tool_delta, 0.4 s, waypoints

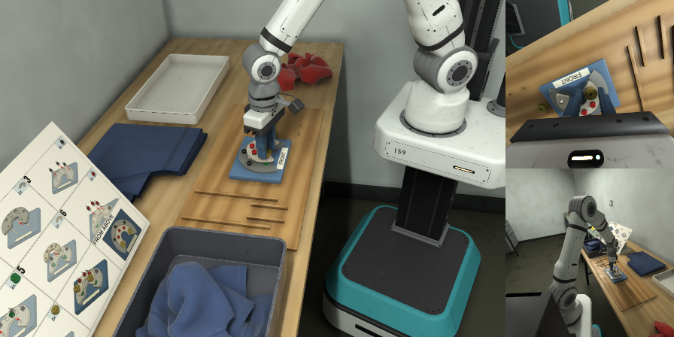R -5 645 896, 0 100 0, -52 1 -86, 31. Base. Camera 721, -4 62 79, 100 6 0

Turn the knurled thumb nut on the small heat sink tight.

R500500500500500435469 B500500500
